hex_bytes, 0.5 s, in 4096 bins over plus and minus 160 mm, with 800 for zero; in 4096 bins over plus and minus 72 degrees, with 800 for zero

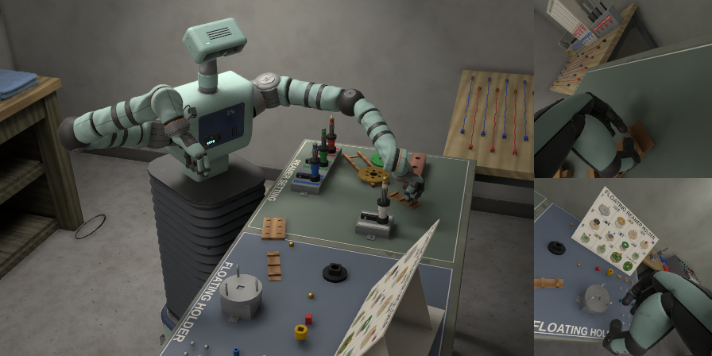R -200 744 1358, 0 100 0, 65 0 -76, 14, tips 14 21 91, 14 58 92, 5 36 62. L 440 1040 1685, -1 100 0, -77 0 -64, 4, tips 15 -25 91, 15 -48 92, 5 -37 60. Base. Camera 1952, -2 49 87, 100 3 0

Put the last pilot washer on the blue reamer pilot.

800800800800800800D1F800800800800800800800800800665953531805802951FA9800800800800800800800800800800800800
